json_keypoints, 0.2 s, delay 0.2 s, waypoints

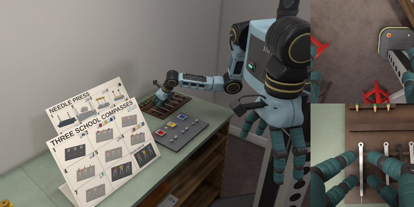R 431 -456 68, 32 -38 -87, -77 -64 0, 12, tips 19 -15 131, 19 14 131, -19 14 131, -19 -14 131. L 352 448 468, 0 0 -100, 0 -100 0, 112, tips 19 66 131, 19 -66 131, -19 -66 131, -19 66 131. Base. Camera 622 794 814, -12 -85 -51, -98 17 -5
{"right": {"points": [392.5, -410.3, 171.7, 442.9, -445.8, 67.5, 418.2, -466.5, 67.6], "thumb": [18.5, -14.8, 131.2], "index": [18.6, 13.6, 130.8], "middle": [-18.6, 13.9, 130.7], "ring": [-18.6, -13.8, 130.7]}, "left": {"points": [352.1, 448.1, 588.2, 351.8, 382.1, 468.3, 351.9, 513.8, 468.1], "thumb": [18.6, 66.1, 131.1], "index": [18.6, -66.1, 131.0], "middle": [-18.6, -66.1, 131.0], "ring": [-18.6, 66.1, 131.0]}, "base": [0.0, 0.0, 0.000]}

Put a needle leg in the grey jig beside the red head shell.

{"right": {"points": [400.8, -418.2, 161.6, 452.2, -452.9, 57.6, 426.6, -474.6, 57.5], "thumb": [18.5, -14.8, 130.9], "index": [18.6, 14.1, 131.0], "middle": [-18.6, 15.4, 131.2], "ring": [-18.6, -14.5, 130.9]}, "left": {"points": [352.2, 448.3, 588.2, 352.1, 382.2, 468.3, 352.1, 513.9, 468.1]}, "base": [0.2, 0.2, 0.001]}
